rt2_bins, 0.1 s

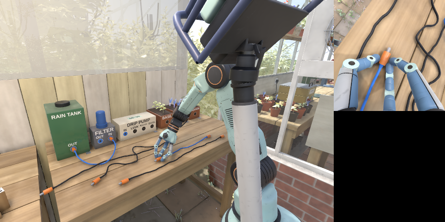R 399 38 15, 12 56 -82, 98 -17 3, 15, tips 0 -32 146, 8 3 149, -4 3 147. Base. Camera -129 603 527, 61 -72 -32, -76 -65 1

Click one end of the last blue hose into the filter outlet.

0 128 128 128 128 128 128 255 128 129 128 128 128 128 128 128 128 128 128 128
